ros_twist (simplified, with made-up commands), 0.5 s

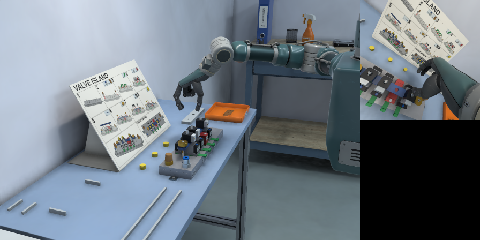R 591 -282 147, 0 1 -100, 100 9 0, 43, tips 15 18 125, 24 76 125, 7 76 125, -10 40 66, -21 39 59. Base. Camera 52 859 556, 42 -84 -34, -89 -45 -1

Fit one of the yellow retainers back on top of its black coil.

twist: {linear: {x: 0.123, y: 0.062, z: -0.145}, angular: {x: 0.00, y: -0.02, z: 0.00}}
gripper: {position: 0.031}
thumb: {thumb_x: 0.000, thumb_y: 0.001, thumb_z: 0.002}
index: {index_x: 0.000, index_y: -0.008, index_z: 0.001}
middle: {middle_x: 0.000, middle_y: -0.007, middle_z: 0.002}
ring: {ring_x: 0.000, ring_y: 0.000, ring_z: 0.005}
little: {little_x: 0.000, little_y: 0.000, little_z: 0.001}
cmd_vel: {linear: {x: 0.000, y: 0.000}, angular: {z: 0.000}}
